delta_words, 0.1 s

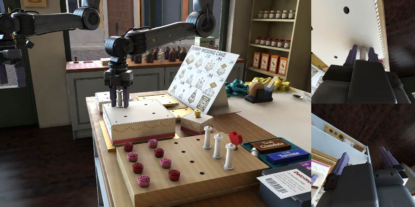R -535 236 950, 0 100 0, -88 0 47, 94. L -132 310 922, 0 100 0, -98 0 21, 37. Base. Camera 1182, 0 32 95, 100 0 0

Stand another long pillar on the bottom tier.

R right 0 L up 15 open 4 B500500500
